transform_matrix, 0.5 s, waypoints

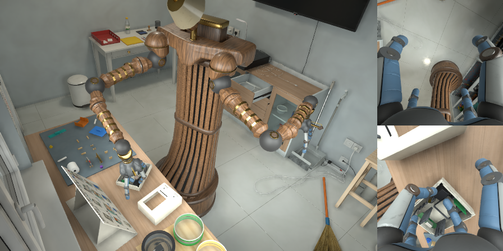R 628 59 53, -14 12 -98, 32 -93 -16, 28, tips 0 -24 178, 116 0 177, 0 24 178, -115 0 177. L -152 714 211, 0 -1 -100, 66 75 0, 195, tips 0 110 179, 110 0 179, 0 -110 179, -110 0 179. Base. Camera 1322 837 1279, -66 -42 -62, -58 82 6
right matrix: 0.937 0.322 -0.139 0.628 0.339 -0.933 0.124 0.059 -0.089 -0.163 -0.983 0.053; gripper: 0.028; thumb: 0.000 -0.024 0.178; index: 0.116 0.000 0.177; middle: 0.000 0.024 0.178; ring: -0.115 0.000 0.177
left matrix: -0.751 0.660 0.001 -0.152 0.660 0.751 -0.005 0.714 -0.004 -0.003 -1.000 0.211; gripper: 0.195; thumb: 0.000 0.110 0.179; index: 0.110 0.000 0.179; middle: 0.000 -0.110 0.179; ring: -0.110 0.000 0.179
base: 0.000 0.000 0.000

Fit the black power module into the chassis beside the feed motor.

right matrix: 0.881 0.456 -0.127 0.641 0.468 -0.879 0.090 -0.016 -0.070 -0.139 -0.988 0.090; gripper: 0.022; thumb: 0.000 -0.020 0.176; index: 0.142 0.000 0.161; middle: 0.000 0.018 0.176; ring: -0.142 0.000 0.161
left matrix: -0.751 0.660 0.000 -0.152 0.660 0.751 -0.004 0.714 -0.003 -0.003 -1.000 0.210
